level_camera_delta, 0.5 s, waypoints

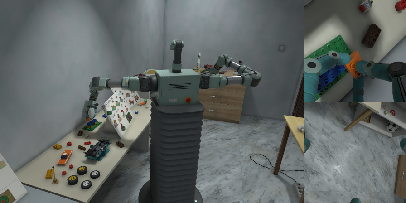R 481 507 1828, -39 81 44, 54 -19 82, 142, tips 0 -82 147, 71 41 147, -71 41 147. L -522 803 1637, -16 85 -51, -28 -53 -80, 19, tips 0 9 140, 21 -5 144, -21 -5 144. Base. Camera 901, 1 37 93, 100 -2 0

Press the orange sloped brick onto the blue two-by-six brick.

R500501501500500500500 L500519502498500501485t500498499i474505487m526503487 B500500500
